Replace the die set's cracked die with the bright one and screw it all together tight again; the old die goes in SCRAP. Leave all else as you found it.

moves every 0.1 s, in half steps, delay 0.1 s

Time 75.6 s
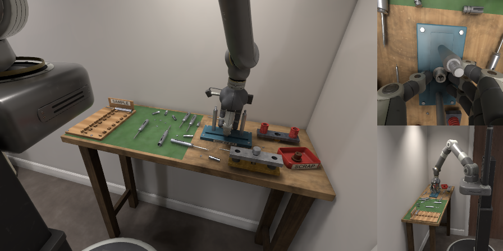C530 R542597415498600509527492596033t500471675i530527678m500527679r470526678e501449368

hold
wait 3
R500488500
R500468500
R506442500t500491500i500509500m500509499r500509500
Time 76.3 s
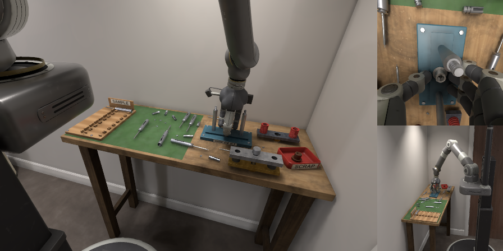C530 R542594415498600509527492596033t500471675i530527678m500527679r470527678e500446367

R514416499t500489500i500511500m500511499r500511500
R530406498498500500500i500510500
R550408499496500500500m500505500r500505500
R572426498496500500500
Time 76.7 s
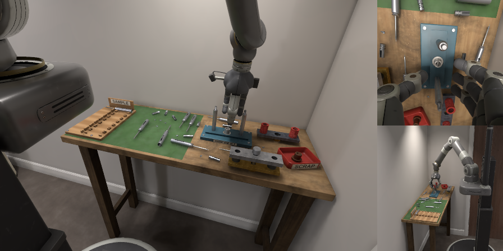C530 R548575415499600508527493596053t500461675i530537678m500537678r470537678e495437363

R592452495494500498500
R602482494494500498500
R606508496494500500500
R604532496
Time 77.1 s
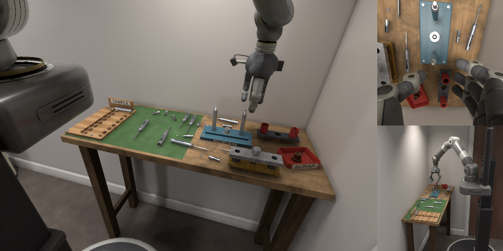C530 R567569414499600504527496596055t500460675i530538678m500538678r470538678e502447365

R598550496496500498500
R586564495496500496500
R570576498496500496500
R550572497
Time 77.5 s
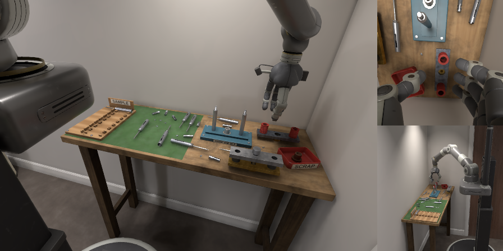C530 R587580413499600500527500596055t500460675i530538678m500538678r470538678e511472369

R528560500
R512536501
R502516500
hold
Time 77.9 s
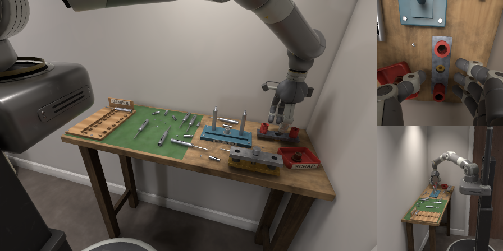C530 R593591412499600500527500596055t500460675i530538678m500538678r470538678e513482370

hold
hold
R500508502
R500520502500502498500
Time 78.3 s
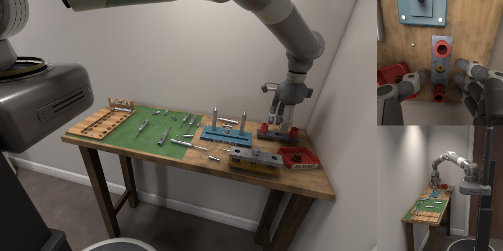C530 R592591412500600500527500596055t500460675i530538678m500538678r470538678e513482370

R500534500
R498540500
R498534500
R500522500t500503500i500496500m500496500r500496500
